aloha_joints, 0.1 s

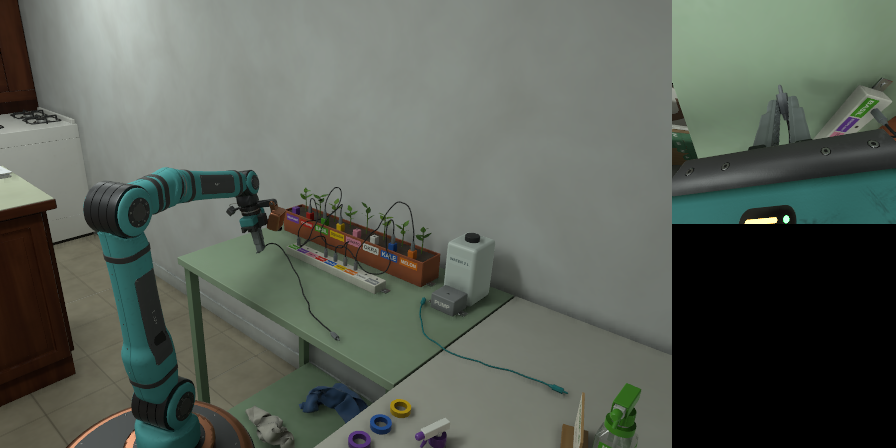R joints -31 -11 115 -13 74 86, 503 207 77, 14 -17 -98, 78 63 0, 12. Base. Camera -296 -1232 816, 57 73 -37, 79 -61 1
[-0.537, -0.184, 2.012, -0.228, 1.288, 1.493, 0.11, 0.000, 0.000, 0.000]

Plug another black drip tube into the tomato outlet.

[-0.577, -0.178, 2.035, -0.503, 1.189, 1.473, 0.00, 0.000, 0.000, 0.000]
